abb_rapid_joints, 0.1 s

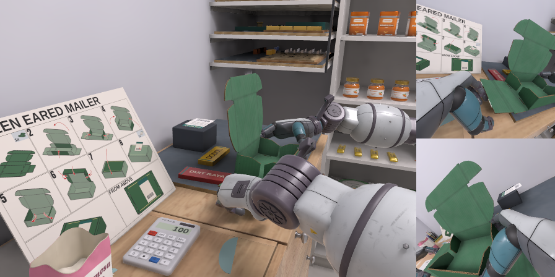R joints 23 32 -17 106 80 -38 26, 635 -84 66, -2 93 -37, 100 2 1, 119, tips 13 -17 148, 32 136 149, 9 134 151. L joints 16 45 -7 110 75 -50 20, 597 247 47, -5 -70 -71, -100 8 0, 41, tips 21 -27 153, 30 -89 154, 6 -89 154. Torso joints 512. Base. Camera 404 890 422, 41 -86 -31, -90 -43 1
T_ROB_R: MoveAbsJ [22.6,31.8,-17.3,106.0,80.4,-38.3,25.7], vmax, fine, tool0;
T_ROB_R: g_MoveTo 119.0;
T_ROB_R: Set_thumb [12.9,-16.8,148.2];
T_ROB_R: Set_index [31.9,136.5,149.3];
T_ROB_R: Set_middle [8.8,133.5,151.5];
T_ROB_L: MoveAbsJ [16.4,44.8,-6.9,110.1,75.2,-49.8,20.5], vmax, fine, tool0;
T_ROB_L: g_MoveTo 41.4;
T_ROB_L: Set_thumb [20.9,-26.8,153.2];
T_ROB_L: Set_index [29.7,-88.5,154.4];
T_ROB_L: Set_middle [5.7,-88.8,154.2];
Set_torso [511.6];
Set_base [0.0,0.0,0.0];

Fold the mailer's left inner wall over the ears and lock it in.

T_ROB_R: MoveAbsJ [23.0,32.1,-19.1,105.8,74.4,-38.4,28.0], vmax, fine, tool0;
T_ROB_R: g_MoveTo 116.2;
T_ROB_R: Set_thumb [14.7,2.2,152.1];
T_ROB_R: Set_index [29.3,115.9,155.1];
T_ROB_R: Set_middle [9.2,125.8,152.7];
T_ROB_L: MoveAbsJ [16.6,44.8,-7.0,110.9,74.5,-50.0,21.6], vmax, fine, tool0;
T_ROB_L: g_MoveTo 41.5;
T_ROB_L: Set_thumb [21.0,-26.7,153.2];
T_ROB_L: Set_index [29.8,-88.4,154.5];
T_ROB_L: Set_middle [5.8,-88.2,154.3];
Set_base [-0.2,0.1,0.0];
